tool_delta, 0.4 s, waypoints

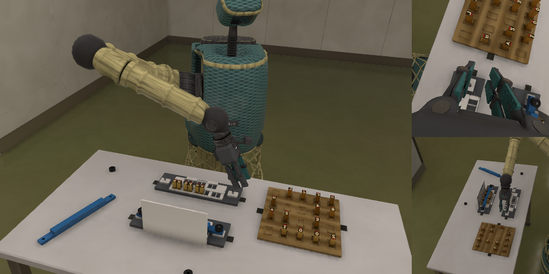R 135 724 1005, 41 91 -12, -27 0 -96, 34. Base. Camera 1703, 1 49 87, 100 -2 0

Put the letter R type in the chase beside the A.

R587495543499501501500 B500500500
